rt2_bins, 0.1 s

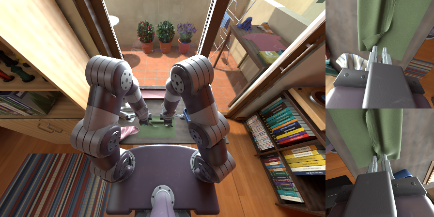R 340 -30 83, 16 -1 -99, 99 1 16, 14. L 338 111 84, 17 0 -99, -99 0 -17, 14. Base. Head 0 57. Camera 12 0 760, 54 0 -84, 0 -100 0

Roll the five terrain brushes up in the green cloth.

0 127 131 127 128 130 128 218 125 129 127 128 130 128 216 128 128 128 128 128
